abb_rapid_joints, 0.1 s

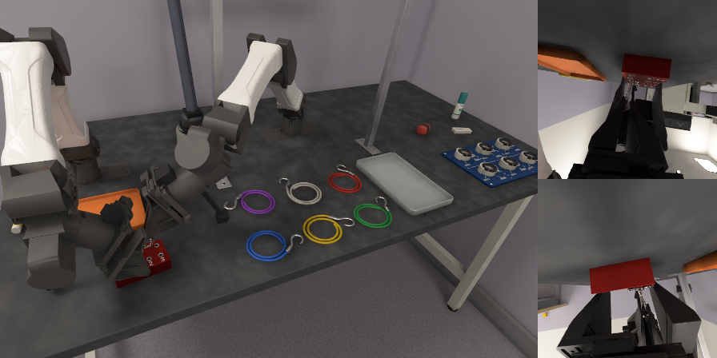R joints -9 26 103 64 41 -107, 399 -253 18, -2 77 -63, -100 -3 0, 60. L joints 50 50 62 22 50 -32, 381 -221 66, -13 -84 -53, 99 -16 1, 11. Camera 891 -290 556, -68 43 -59, 49 87 7
T_ROB_R: MoveAbsJ [-9.4,26.3,103.3,63.8,40.5,-107.1], vmax, fine, tool0;
T_ROB_R: g_MoveTo 59.9;
T_ROB_L: MoveAbsJ [49.7,49.6,61.5,22.2,49.9,-31.9], vmax, fine, tool0;
T_ROB_L: g_MoveTo 10.7;

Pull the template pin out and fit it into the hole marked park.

T_ROB_R: g_MoveTo 49.7;
T_ROB_L: MoveAbsJ [49.7,48.5,63.5,21.5,50.0,-31.9], vmax, fine, tool0;
T_ROB_L: g_MoveTo 0.7;
